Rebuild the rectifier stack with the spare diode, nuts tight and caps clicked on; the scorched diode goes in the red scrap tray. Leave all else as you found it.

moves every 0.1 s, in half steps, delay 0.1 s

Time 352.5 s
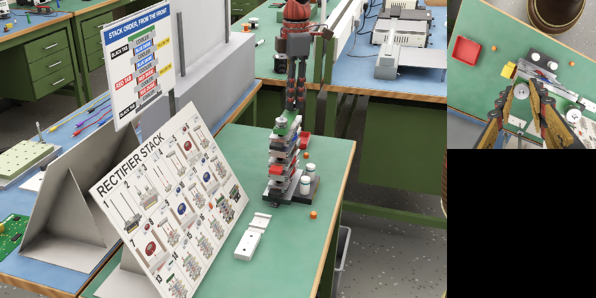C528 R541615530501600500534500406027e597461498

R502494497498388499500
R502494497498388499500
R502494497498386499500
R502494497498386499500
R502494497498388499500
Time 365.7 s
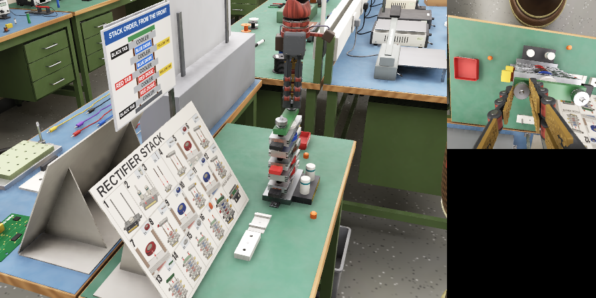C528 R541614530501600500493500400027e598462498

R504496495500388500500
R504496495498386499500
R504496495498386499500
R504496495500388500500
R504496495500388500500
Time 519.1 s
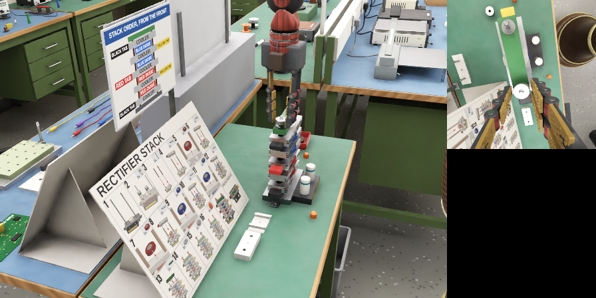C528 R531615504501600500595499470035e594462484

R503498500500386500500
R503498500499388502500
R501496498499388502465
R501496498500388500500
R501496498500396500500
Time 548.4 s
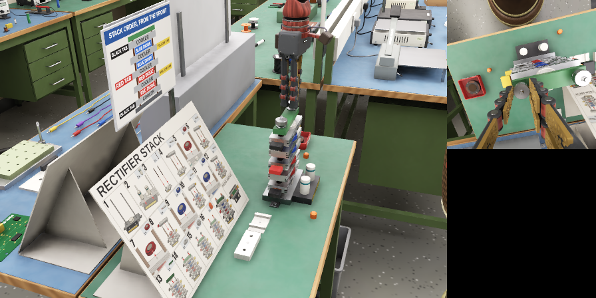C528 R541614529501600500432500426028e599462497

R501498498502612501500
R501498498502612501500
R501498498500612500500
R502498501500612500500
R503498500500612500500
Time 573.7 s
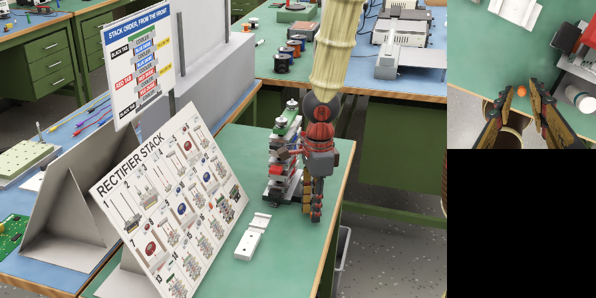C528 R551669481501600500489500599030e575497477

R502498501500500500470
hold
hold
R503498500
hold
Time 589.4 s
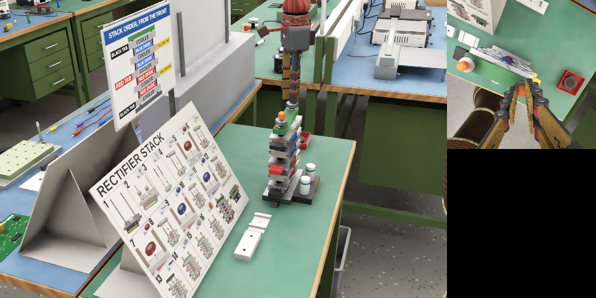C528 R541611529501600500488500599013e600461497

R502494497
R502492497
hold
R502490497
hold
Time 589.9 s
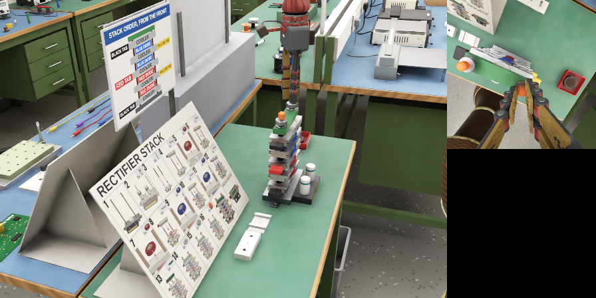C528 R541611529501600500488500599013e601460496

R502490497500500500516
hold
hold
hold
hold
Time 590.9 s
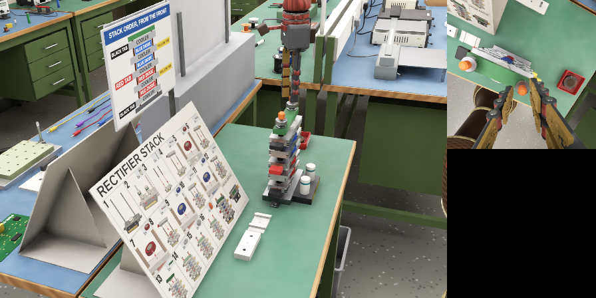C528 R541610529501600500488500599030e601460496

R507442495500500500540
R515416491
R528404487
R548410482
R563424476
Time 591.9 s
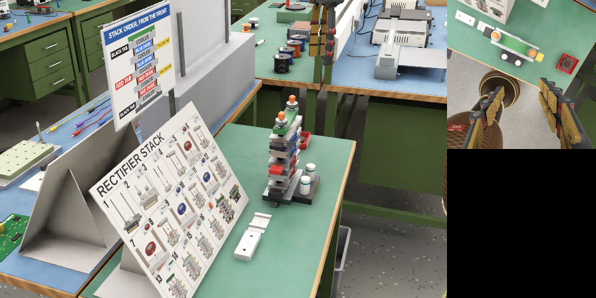C528 R558582523500600500488500599070e624441484

hold
hold
hold
R507496498
R507496498
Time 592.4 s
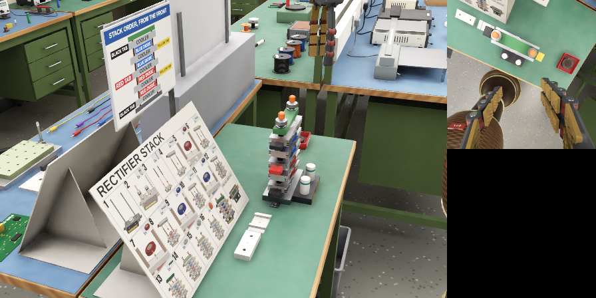C528 R558583523501600500488500599070e624441484

hold
hold
hold
hold
hold
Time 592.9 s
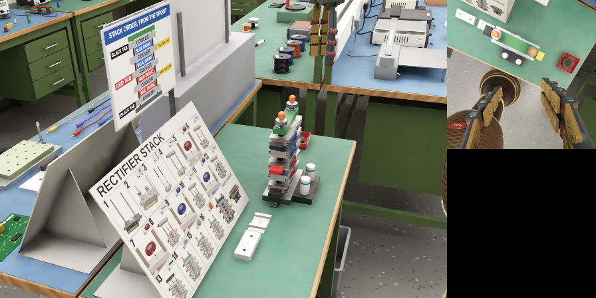C528 R558583523501600500488500599070e624441484

hold
hold
hold
hold
hold
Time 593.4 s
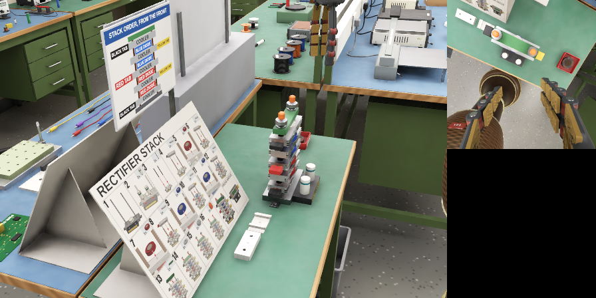C528 R558583523501600500488500599070e624441484

done
